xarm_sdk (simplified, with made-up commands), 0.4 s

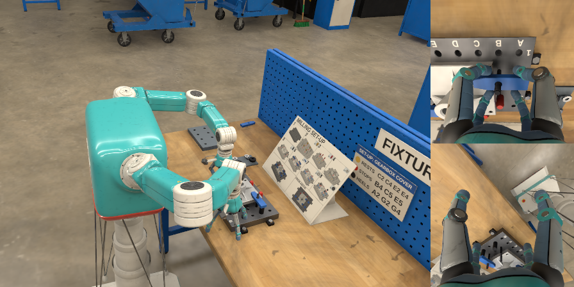R 289 -359 166, -1 0 -100, -17 98 0, 126, tips 0 -73 123, 72 0 123, 0 72 123, -72 0 123. L 403 -13 77, 0 -1 -100, -77 64 0, 51, tips 0 33 123, 32 0 123, 0 -31 123, -32 0 123. Base. Camera -116 -1244 1079, 31 79 -53, 94 -32 6
right.set_servo_cartesian([288.7, -359.2, 165.9, 179.9, -0.6, -170.0])
right.set_gripper_position(850)
right.move_thumb(0.0, -72.6, 123.2)
right.move_index(72.4, 0.0, 123.3)
right.move_middle(0.0, 72.4, 123.3)
right.move_ring(-72.4, 0.0, 123.3)
left.set_servo_cartesian([403.0, -12.7, 76.5, -179.8, -0.3, -129.7])
left.set_gripper_position(341)
left.move_thumb(0.0, 32.7, 123.0)
left.move_index(31.8, 0.0, 123.0)
left.move_middle(0.0, -31.2, 122.9)
left.move_ring(-31.7, 0.0, 123.1)
base.move(0.0, 0.0, 0.0)

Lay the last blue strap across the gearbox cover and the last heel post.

right.move_thumb(0.0, -72.5, 123.2)
right.move_index(72.3, 0.0, 123.3)
right.move_middle(0.0, 72.3, 123.3)
left.set_servo_cartesian([403.4, -13.0, 108.8, -179.8, -0.3, -129.7])
left.set_gripper_position(391)
left.move_thumb(0.0, 35.9, 123.0)
left.move_index(35.6, 0.0, 122.9)
left.move_middle(0.0, -35.2, 122.9)
left.move_ring(-36.0, 0.0, 123.1)
